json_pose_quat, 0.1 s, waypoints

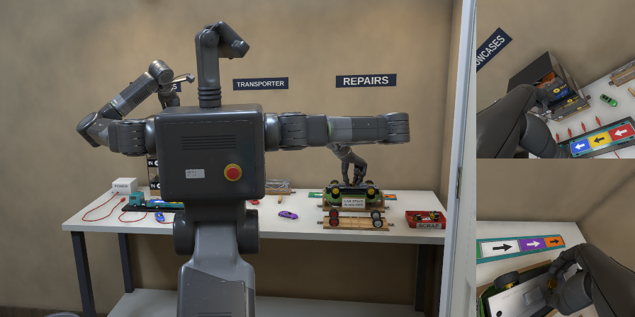R 452 -480 103, 0 1 -100, 53 -85 0, 26, tips 15 26 124, 24 67 125, 7 67 125, -10 41 62, -21 39 57. L 475 194 365, 0 0 -100, -100 0 0, 96, tips 15 12 123, 21 -106 124, 4 -106 125, -13 -107 122, -28 -104 102. Base. Camera -1241 -144 669, 96 6 -26, 5 -100 -5
{"right": {"position": [0.452, -0.480, 0.103], "rotation": [0.002, -0.961, -0.275, -0.002], "gripper": 0.026, "thumb": [0.015, 0.026, 0.124], "index": [0.024, 0.067, 0.125], "middle": [0.007, 0.067, 0.125], "ring": [-0.010, 0.041, 0.062], "little": [-0.021, 0.039, 0.057]}, "left": {"position": [0.475, 0.194, 0.365], "rotation": [0.001, 0.707, -0.707, -0.002], "gripper": 0.096, "thumb": [0.015, 0.012, 0.123], "index": [0.021, -0.106, 0.124], "middle": [0.004, -0.106, 0.125], "ring": [-0.013, -0.107, 0.122], "little": [-0.028, -0.104, 0.102]}, "base": [0.000, 0.000, 0.000]}

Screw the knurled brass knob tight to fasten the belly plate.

{"right": {"position": [0.452, -0.481, 0.115], "thumb": [0.015, 0.027, 0.124], "middle": [0.007, 0.066, 0.125], "ring": [-0.010, 0.041, 0.064], "little": [-0.021, 0.039, 0.059]}, "left": {"rotation": [0.001, 0.707, -0.707, 0.000]}, "base": [0.000, 0.000, -0.001]}
